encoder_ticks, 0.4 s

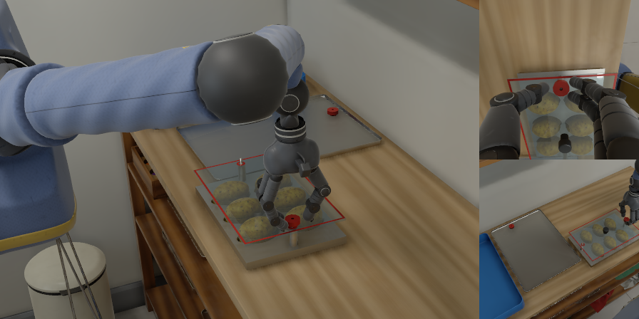R joints 123 56 -125 130 -73 9 -14, 580 -330 92, 1 0 -100, -99 11 -1, 35, tips 0 -30 177, 15 28 178, -15 28 178. Torso joints 611. Base. Camera 68 -1606 958, 27 84 -47, 94 -33 -6
3452,2684,623,3529,1212,2148,1890,35,0,-30,177,15,28,178,-15,28,178,611,0,0,2048

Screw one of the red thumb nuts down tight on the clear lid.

3465,2679,607,3531,1225,2150,1384,35,0,-29,177,15,28,179,-15,28,178,611,0,0,2048
